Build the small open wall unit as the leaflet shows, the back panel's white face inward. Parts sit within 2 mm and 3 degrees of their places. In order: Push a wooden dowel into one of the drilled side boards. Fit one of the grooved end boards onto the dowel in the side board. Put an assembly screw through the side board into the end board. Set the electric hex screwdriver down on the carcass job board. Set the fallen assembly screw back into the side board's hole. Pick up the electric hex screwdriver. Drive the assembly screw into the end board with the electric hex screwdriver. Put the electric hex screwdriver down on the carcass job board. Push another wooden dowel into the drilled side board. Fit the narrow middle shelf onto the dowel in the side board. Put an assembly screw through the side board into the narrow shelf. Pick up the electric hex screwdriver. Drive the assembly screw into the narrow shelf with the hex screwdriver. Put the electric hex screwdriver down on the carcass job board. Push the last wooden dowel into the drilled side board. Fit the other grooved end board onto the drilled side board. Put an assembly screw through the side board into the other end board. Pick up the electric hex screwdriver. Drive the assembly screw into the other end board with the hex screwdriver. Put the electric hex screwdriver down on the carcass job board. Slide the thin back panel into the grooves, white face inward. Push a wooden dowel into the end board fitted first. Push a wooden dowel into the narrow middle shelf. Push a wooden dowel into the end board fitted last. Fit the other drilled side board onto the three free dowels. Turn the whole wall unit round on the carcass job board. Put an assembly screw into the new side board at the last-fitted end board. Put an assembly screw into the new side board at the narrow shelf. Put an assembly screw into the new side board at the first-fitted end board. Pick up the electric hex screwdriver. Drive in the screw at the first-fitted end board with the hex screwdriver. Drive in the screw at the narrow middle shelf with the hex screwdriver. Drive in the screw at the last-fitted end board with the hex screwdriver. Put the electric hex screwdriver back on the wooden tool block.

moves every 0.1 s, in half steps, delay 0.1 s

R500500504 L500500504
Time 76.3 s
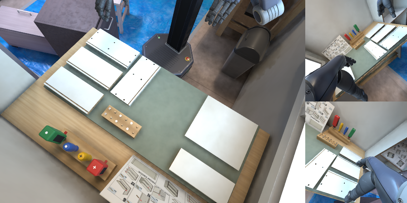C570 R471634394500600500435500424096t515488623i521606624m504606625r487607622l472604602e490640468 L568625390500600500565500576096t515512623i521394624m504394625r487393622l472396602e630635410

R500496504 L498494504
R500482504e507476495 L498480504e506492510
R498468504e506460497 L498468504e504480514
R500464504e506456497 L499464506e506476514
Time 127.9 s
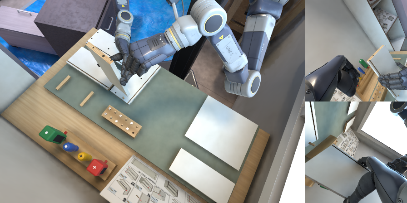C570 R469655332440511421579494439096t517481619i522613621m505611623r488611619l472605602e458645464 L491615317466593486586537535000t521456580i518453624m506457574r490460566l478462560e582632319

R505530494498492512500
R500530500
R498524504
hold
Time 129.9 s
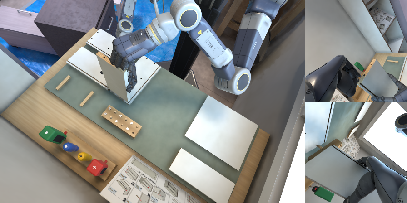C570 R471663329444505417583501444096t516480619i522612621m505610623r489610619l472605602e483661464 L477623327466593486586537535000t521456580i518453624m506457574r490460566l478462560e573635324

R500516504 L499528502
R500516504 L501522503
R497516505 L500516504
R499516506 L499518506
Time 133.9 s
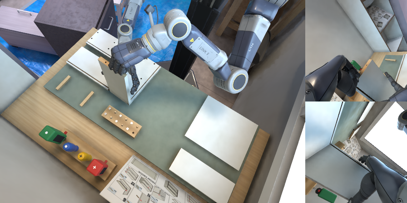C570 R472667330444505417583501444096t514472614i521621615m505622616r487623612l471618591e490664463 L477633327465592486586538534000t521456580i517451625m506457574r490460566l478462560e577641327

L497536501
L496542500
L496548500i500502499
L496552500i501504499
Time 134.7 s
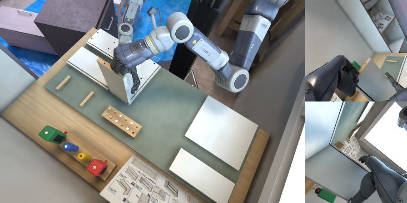C570 R472667330444505417583501444096t514472614i521621615m505622616r487623612l471618591e490664463 L477633327461591484584542534000t521456580i516444627m506457574r490460566l478462560e579643329

L489530503i502513497
L489512503i502515496
L492498503i502513496e503484486
L496486500501500494500i502512496e504482484
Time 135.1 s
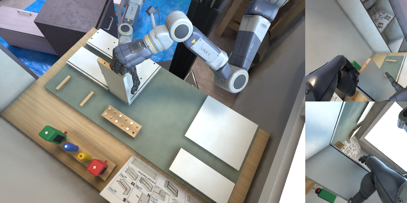C570 R472667330444505417583501444096t514472614i521621615m505622616r487623612l471618591e490664463 L477633327464592485585539534000t521456580i517451625m506457574r490460566l478462560e577641327

L497478501e505484487
L501482503i500501500
L500494504i500499500
Li500498501
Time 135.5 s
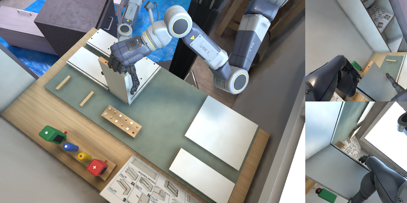C570 R472667329444505417583501444096t514472614i521621615m505622616r487623612l471618591e490664463 L477629327465593486586537535000t521457580i518457623m506457574r490460566l478462560e575638325

Li499496501
Li499496502
hold
hold
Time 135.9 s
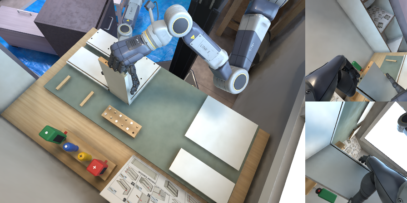C570 R472667329444505417583501444096t514472614i521621615m505622616r487623612l471618591e490664463 L477629327466593486586537535000t521456580i517453624m506457574r490460566l478462560e575637325

hold
hold
R489504512e487496502 L501496503
R475504521e481492510 L504488502
R460502533e481488519 L504482500
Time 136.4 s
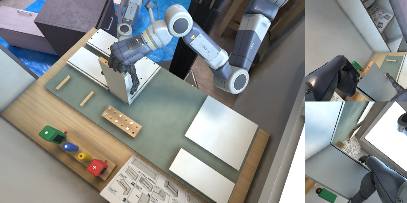C570 R470667331444505417583501444096t514472614i521622615m505622616r487623612l471618591e489663465 L477628327465593486586537535000t521456580i517452624m506457574r490460566l478462560e575637325

R444500545i500499500e475480530 L505480498
R435496559m499499500e467470541 L505480498
R433490567i500498501m499498500e464464547 L504484502
R440486563e470466543 L501492503
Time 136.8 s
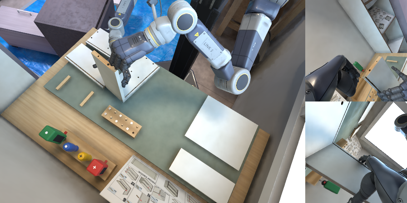C570 R458666341444506417583501444096t515472614i521621614m504623615r487623612l471618591e483657474 L479624326465593486586537535000t521456580i517452624m506457574r490460566l478462560e575634323

R449488554e481472535
R462492541e484476526
R476496528e482480518
R488498514e486488509
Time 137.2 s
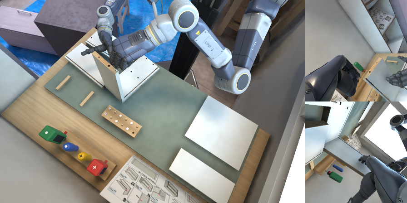C570 R448663351444505417583501444096t515472614i521621615m503621615r487623612l471618591e480652481 L479623326466593486586537535000t521456580i517452624m506457574r490460566l478462560e575634323

Re493496501
R499502502
hold
R498504504
hold
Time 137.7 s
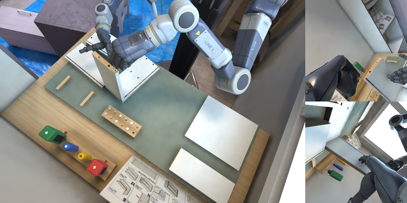C570 R447663352444505417583501444096t515472614i521621615m503621615r487623612l471618591e480651481 L479623326466593486586537535000t521456580i517452624m506457574r490460566l478462560e575634323

Lt500500502i500497501m500500501
Lt499502518i499482504m499499512
Lt497519538i500462504m499487533
Lt495542540i503453500m499458546l501499500
Lt495551523i504465497m501445536
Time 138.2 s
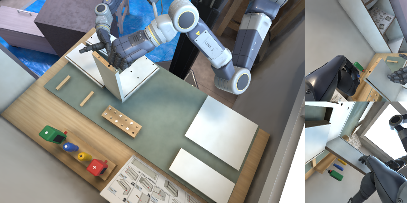C570 R447663352444505417583501444096t515472614i521621615m503621615r487623612l471618591e480652481 L479623326466593486586537535013t519465610i517424629m505451600r490460566l478462560e575634323

Lt497535505i503479495m501453515
Lt499518497i504490497m501474501
Lt500507498m501490499
hold
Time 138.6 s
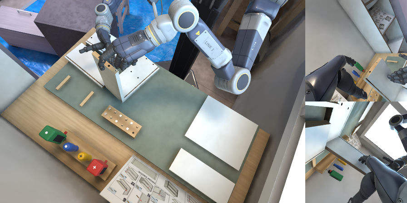C570 R447663352444505417583501444096t515472614i521621615m503621615r487623612l471618591e480652481 L479623326466593486586537535096t515510623i522395624m506395625r490460566l478461560e575634323

Li501500500
Lt500490501i501508501m500505500
L494502508500496496500t500483501i500516501m500513500
L487504511500490491500t500484501i500514501m500513500
L478508516499484486500t500486500i500512500m500513500
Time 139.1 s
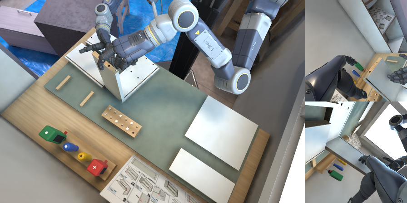C570 R448663352444505417583501444096t515472614i521621615m503621615r487623612l471618591e480652481 L478623326468594485586535537079t515499624i523407625m507403625r490460566l478461560e572632323

L471510521497478480500t500486500i500512500m500512500
L467510523496472478500t500487500i500511500m500512500
L466510525497472476500t500488500i500512500m500512500
L466510525497472476500t500496500i500505500m500512500
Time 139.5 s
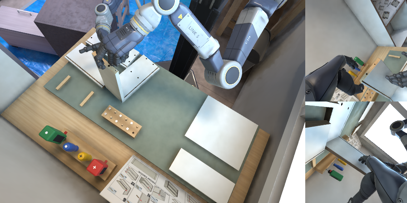C570 R447663352444505417583501444096t515472614i521621615m503621615r487623612l471618591e480652481 L473625330486597480583523551048t515483624i524421625m507419625r490460566l478461560e556623326

L467510523497470476500t500498500i500505500m500505500
L466512523497470476500t500498500i500504500m500505500
L465512524497472476500t500499500i500502500m500501500
L467510523496474478500t500494499i500503499m500504499r500499498l501500498
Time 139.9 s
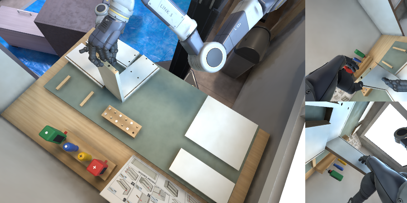C570 R447663352444505417583501444096t515472614i521621615m503621615r487623612l471618591e480652481 L467627333506597478573511567037t515479624i524428626m507427625r490460566l478461560e544616334

L469510520497476480500t500499500i500501500m500501500r500499500l501500500
L476508515499482486500t500496500i500503500m500502500r500500499l500500499
L485506510498488490500t500502501i500499501m500499501r500500501l500500501
Li500499500
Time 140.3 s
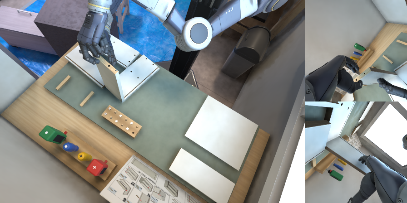C570 R447663352444505417583501444096t515472614i521621615m503621615r487623612l471618591e480652481 L461629338526594480560501580030t515475624i524431625m507430625r490459565l479461559e531606347

L495502504r500500501
L496502503500500500500
hold
hold
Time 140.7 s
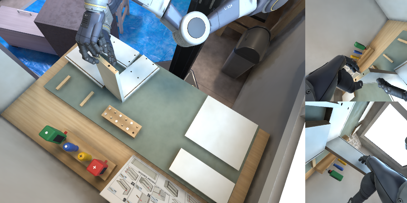C570 R447663352444505417583501444096t515472614i521621615m503621615r487623612l471618591e480652481 L461629338528594480559500581034t515478625i524429625m507429626r490460566l479461560e531606348

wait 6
L496500503
hold
hold
hold
L495508504500502500500
L494514508500504500500
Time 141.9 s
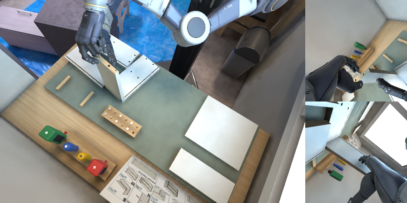C570 R447663352444505417583501444096t515472614i521621615m503621615r487623612l471618591e480652481 L461629338527594480560500580034t515478625i524429625m507429626r490460566l479461560e531606348

L491524509500506500500
L489532512500510500500
L488534514500510500500
L489532512498510499500e514518482
